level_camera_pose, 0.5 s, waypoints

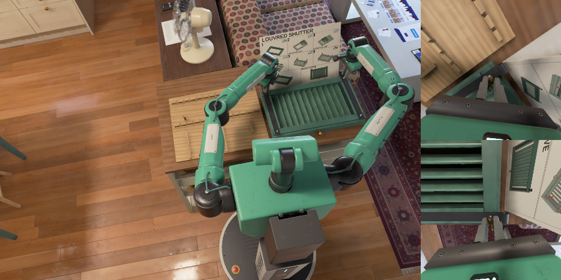R 576 1417 1097, -1 100 -1, -33 0 94, 13. L 159 1417 1030, 0 100 0, 60 0 80, 14. Base. Camera 1504, -9 88 46, 100 10 0
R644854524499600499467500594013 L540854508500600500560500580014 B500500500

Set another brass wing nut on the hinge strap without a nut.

R644857524498600500420498560000 L539857507500600500506500600000
